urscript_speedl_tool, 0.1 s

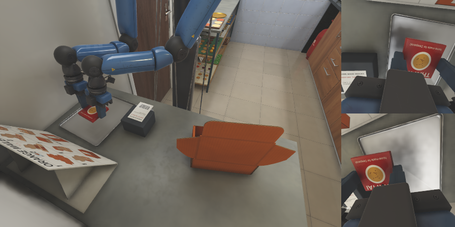R -407 495 524, -1 98 -20, -86 9 51, 0. L -311 497 466, -17 98 -11, -86 -9 51, 0. Base. Camera 610, -1 73 68, 100 2 0

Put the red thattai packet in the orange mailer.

speedl(in_tool([0.000, 0.000, 0.000, 0.00, 0.00, 0.00]), a=5) # right
rq_move(255) # right
speedl(in_tool([0.000, 0.000, 0.000, 0.00, 0.00, 0.00]), a=5) # left
rq_move(255) # left
set_base([0.000, 0.019, 0.07])
